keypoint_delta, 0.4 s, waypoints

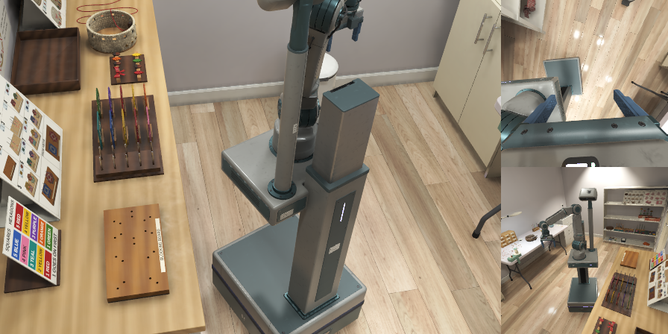R 350 1133 1709, 0 100 0, 82 0 57, 110. Base. Camera 1458, 3 71 70, 100 -4 0

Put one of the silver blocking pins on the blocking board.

R500500500 B549500500
